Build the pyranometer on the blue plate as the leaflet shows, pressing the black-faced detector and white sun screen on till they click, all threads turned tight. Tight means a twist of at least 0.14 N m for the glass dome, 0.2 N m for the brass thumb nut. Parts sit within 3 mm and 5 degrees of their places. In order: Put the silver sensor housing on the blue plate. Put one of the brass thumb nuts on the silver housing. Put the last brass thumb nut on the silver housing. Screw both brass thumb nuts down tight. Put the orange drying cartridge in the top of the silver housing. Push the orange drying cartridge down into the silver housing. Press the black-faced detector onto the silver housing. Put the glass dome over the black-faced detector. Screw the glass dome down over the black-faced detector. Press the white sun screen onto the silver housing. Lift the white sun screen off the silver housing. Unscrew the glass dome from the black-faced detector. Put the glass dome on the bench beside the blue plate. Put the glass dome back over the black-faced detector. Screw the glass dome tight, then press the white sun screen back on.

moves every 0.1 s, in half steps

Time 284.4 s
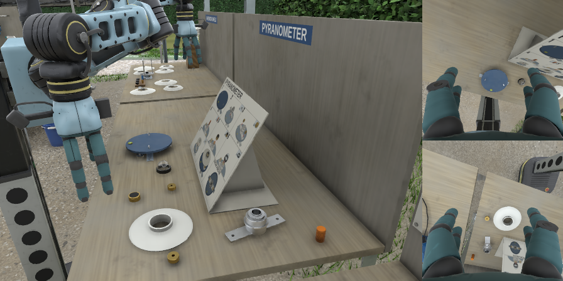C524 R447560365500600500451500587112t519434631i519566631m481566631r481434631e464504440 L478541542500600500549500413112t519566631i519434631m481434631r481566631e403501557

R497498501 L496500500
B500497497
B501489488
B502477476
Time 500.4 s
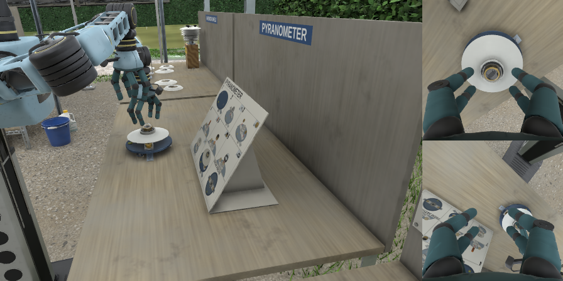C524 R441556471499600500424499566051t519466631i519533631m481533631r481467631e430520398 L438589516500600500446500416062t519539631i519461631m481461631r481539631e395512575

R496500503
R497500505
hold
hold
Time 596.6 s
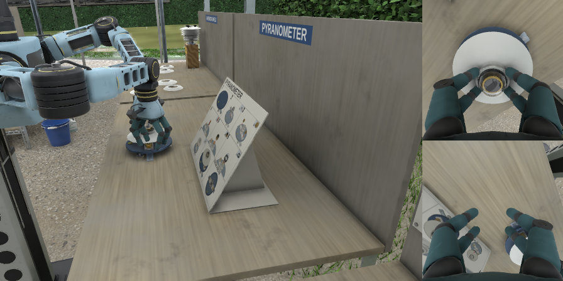C524 R453591465499600500408499540046t519469631i519530631m481531631r481468631e428532393 L438600516499600501446501416040t520528630i519472631m481472631r481528631e397516574

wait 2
Lt499485496i500525492m500525492r500475492
Lt501500500i500500499m500501500r500501500
Lt500502500i500498500m500498500r500502500
Lt500503500i500496500m500496500r500504500
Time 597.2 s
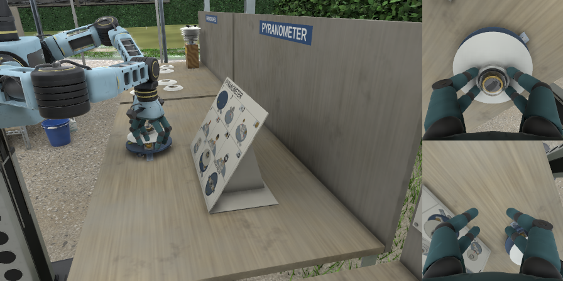C524 R453590465499600500408499540046t519469631i519530631m481531631r481468631e428531393 L438600517500600501446500416046t520530630i519469631m481470631r481531631e397516574

Lt499505500i500495500m500494500r500506500
Lt499506501i500495500m500494500r500506500
Lt499504501r500504500
Li500498500m500498500r500501500
L499490502
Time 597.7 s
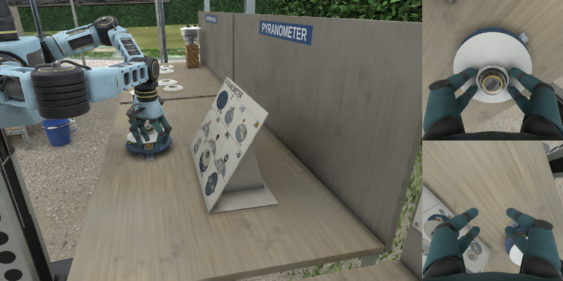C524 R453590465499600500408499540046t519469631i519530631m481531631r481468631e428531393 L438600516500600501446500416056t519536631i519464631m481464631r481536631e397516574

L497474501
L497448501
L497420501
L497398501
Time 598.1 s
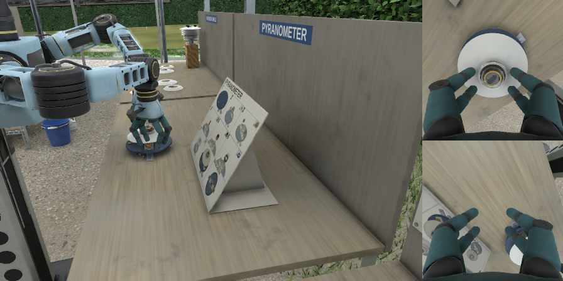C524 R453590465499600500408499540046t519469631i519530631m481531631r481468631e428531393 L438594517500600501446500416056t519536631i519464631m481464631r481536631e395513575

L496380503e476448504
L495378506
L491384514
L489392519
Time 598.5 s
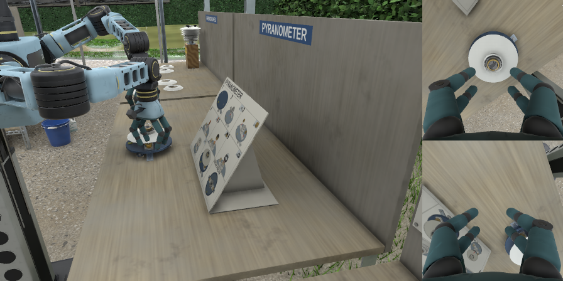C524 R453590465499600500408499540046t519469631i519530631m481531631r481468631e428532393 L438575517500600500446500416056t519536631i519464631m481464631r481536631e391505576

L485396526
L487406527500500500500
L488420521
L491444514
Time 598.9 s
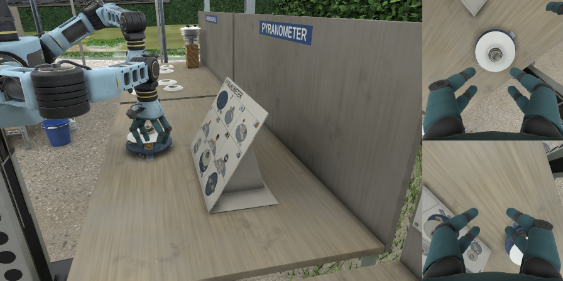C524 R453590465499600500408499540046t519469631i519530631m481531631r481468631e428532393 L436560521500600500446500416056t519536631i519464631m481464631r481536631e386501579

L495468506
hold
hold
L497498501
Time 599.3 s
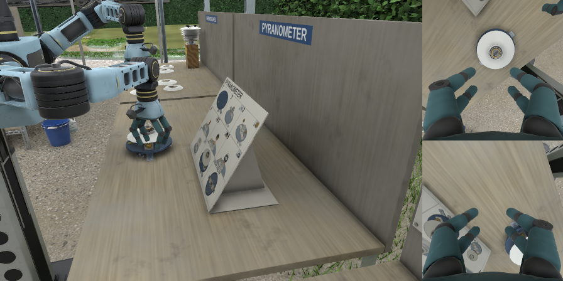C524 R453590465499600500408499540046t519469631i519530631m481531631r481468631e428532393 L436556521500600500446500416056t519536631i519464631m481464631r481536631e386499579

hold
hold
hold
hold
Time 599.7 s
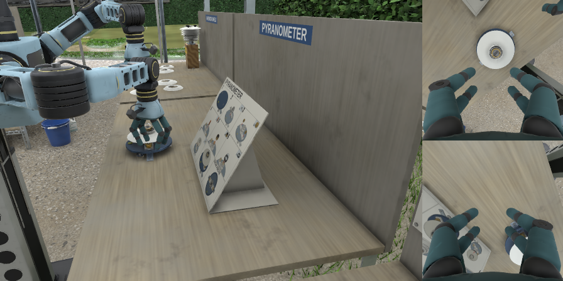C524 R453590465499600500408499540046t519469631i519530631m481531631r481468631e428532393 L436556522500600500446500416056t519536631i519464631m481464631r481536631e386499579

hold
hold
hold
hold
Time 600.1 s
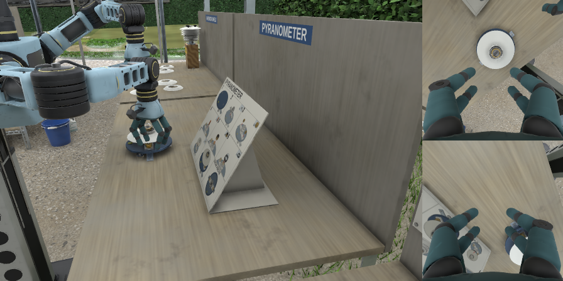C524 R453590465499600500408499540046t519469631i519530631m481531631r481468631e428532393 L436556522500600500446500416056t519536631i519464631m481464631r481536631e386499579

done
